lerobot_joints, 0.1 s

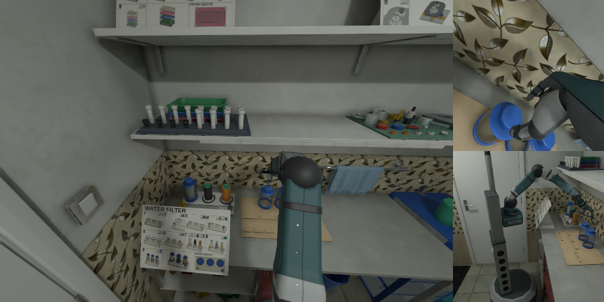R joints 28 37 90 16 0, 643 -297 209, 0 0 -100, 88 -47 0, 40, tips 15 9 124, 15 84 125, 7 44 74. Torso joints 731. Base. Camera 27 149 847, 83 -23 -50, -27 -96 0
{"j1.pos": 28.3, "j2.pos": 37.3, "j3.pos": 89.8, "j4.pos": 15.8, "j5.pos": 0.0, "grip.pos": 42, "thumb_x.pos": 14.8, "thumb_y.pos": 9.0, "thumb_z.pos": 124.2, "index_x.pos": 14.8, "index_y.pos": 84.0, "index_z.pos": 125.0, "middle_x.pos": 6.6, "middle_y.pos": 43.6, "middle_z.pos": 74.0, "t1.pos": 730.8, "forward.pos": 0.0, "left.pos": 0.0, "turn_left.pos": 0.0}

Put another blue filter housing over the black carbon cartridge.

{"j1.pos": 28.4, "j2.pos": 39.5, "j3.pos": 90.3, "j4.pos": 13.2, "j5.pos": -0.1, "grip.pos": 42, "thumb_x.pos": 14.6, "thumb_y.pos": 8.7, "thumb_z.pos": 124.2, "index_x.pos": 14.8, "index_y.pos": 83.4, "index_z.pos": 125.0, "middle_x.pos": 6.6, "middle_y.pos": 43.6, "middle_z.pos": 74.1, "t1.pos": 730.8, "forward.pos": -0.1, "left.pos": 0.0, "turn_left.pos": 0.0}
